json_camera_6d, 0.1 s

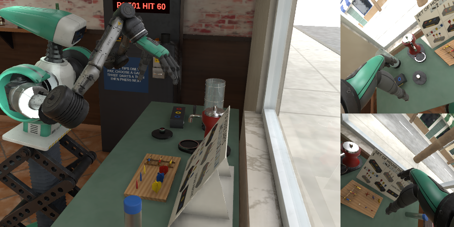R -40 -114 1024, -2 93 36, 99 8 -14, 96, tips 15 -12 123, 21 106 124, 4 106 125, -13 107 122, -28 104 102. L -83 -207 1458, -3 93 36, -99 -8 14, 96, tips 15 12 123, 21 -106 124, 4 -106 125, -12 -107 122, -28 -104 102. Base. Camera 669, 2 -93 -36
{"right": {"position": [-0.040, -0.114, 1.024], "rotation": [0.160, -0.356, 0.921, 0.987, 0.080, -0.141], "gripper": 0.096, "thumb": [0.015, -0.012, 0.123], "index": [0.021, 0.106, 0.124], "middle": [0.004, 0.106, 0.125], "ring": [-0.013, 0.107, 0.122], "little": [-0.028, 0.104, 0.102]}, "left": {"position": [-0.083, -0.207, 1.458], "rotation": [-0.159, 0.350, -0.923, -0.987, -0.080, 0.139], "gripper": 0.096, "thumb": [0.015, 0.012, 0.123], "index": [0.021, -0.106, 0.124], "middle": [0.004, -0.106, 0.125], "ring": [-0.012, -0.107, 0.122], "little": [-0.028, -0.104, 0.102]}, "base": [0.000, 0.000, 0.000]}

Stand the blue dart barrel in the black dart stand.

{"right": {"position": [-0.041, -0.115, 1.024], "rotation": [0.160, -0.356, 0.921, 0.987, 0.078, -0.141], "gripper": 0.096, "thumb": [0.015, -0.012, 0.123], "index": [0.021, 0.106, 0.124], "middle": [0.004, 0.106, 0.125], "ring": [-0.013, 0.107, 0.122], "little": [-0.028, 0.104, 0.102]}, "left": {"position": [-0.085, -0.208, 1.458], "rotation": [-0.159, 0.351, -0.923, -0.987, -0.079, 0.140], "gripper": 0.096, "thumb": [0.015, 0.012, 0.123], "index": [0.021, -0.106, 0.124], "middle": [0.004, -0.106, 0.125], "ring": [-0.012, -0.107, 0.122], "little": [-0.028, -0.104, 0.102]}, "base": [0.024, 0.007, 0.000]}
